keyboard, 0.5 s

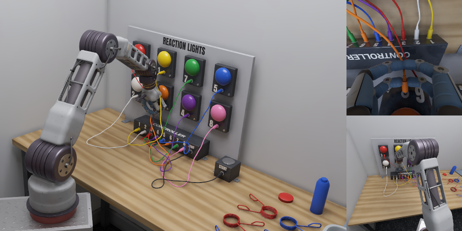R -29 751 1797, 22 95 25, -76 0 65, 0, tips 18 -6 130, 18 5 130, -18 11 128, -18 -10 128. Base. Camera 893, 3 39 92, 100 -8 0

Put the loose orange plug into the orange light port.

> d6 r16 w6
